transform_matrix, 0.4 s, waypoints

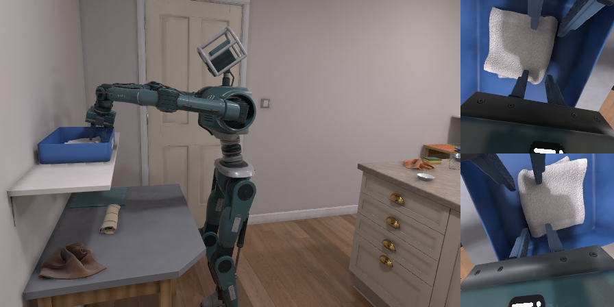R 629 -50 1138, 25 20 -95, 97 -2 25, 33. L 630 42 1136, 23 -20 -95, -97 2 -24, 34. Base. Camera 522 1512 1426, -32 -92 -24, -95 32 4
right matrix: -0.030 0.968 0.249 0.629 0.979 -0.022 0.203 -0.050 0.202 0.250 -0.947 1.138; gripper: 0.033
left matrix: -0.066 -0.971 0.229 0.630 -0.980 0.020 -0.197 0.042 0.187 -0.237 -0.953 1.136; gripper: 0.034
base: 0.000 0.000 0.000

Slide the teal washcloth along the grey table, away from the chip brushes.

right matrix: -0.046 0.924 0.380 0.580 0.986 -0.018 0.163 -0.066 0.157 0.382 -0.910 1.246
left matrix: -0.074 -0.928 0.364 0.584 -0.987 0.017 -0.158 0.053 0.140 -0.372 -0.918 1.246
